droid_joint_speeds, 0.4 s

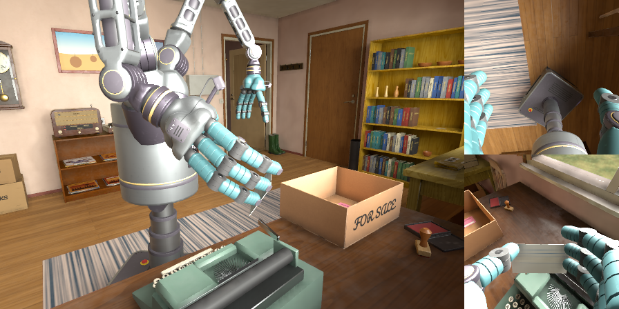R joints 57 23 -14 138 112 55 -90, 473 -587 318, 83 -2 -55, -3 -100 0, 89, tips 0 -60 231, 37 49 234, 0 58 234, -37 57 234. L joints -4 13 -35 132 -20 29 112, 423 428 333, 0 0 -100, 58 -82 0, 202, tips 0 120 232, 37 -117 234, 0 -117 234, -37 -117 234. Torso joints 238. Camera 480 -1142 495, -11 96 -24, 99 11 -2

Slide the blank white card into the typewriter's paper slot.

[0.26, 0.35, 0.03, 0.10, 0.48, 0.80, -0.35, 0.63, 0.000, 0.000, 0.000, 0.000, 0.000, 0.000, 0.000, 0.000, 0.000, 0.000, 0.000, 0.000, 0.00, 0.00, 0.00, 0.00, 0.00, 0.00, 0.00, 0.00, 0.000, 0.000, 0.000, 0.000, 0.000, 0.000, 0.000, 0.000, 0.000, 0.000, 0.000, 0.000, 0.000]
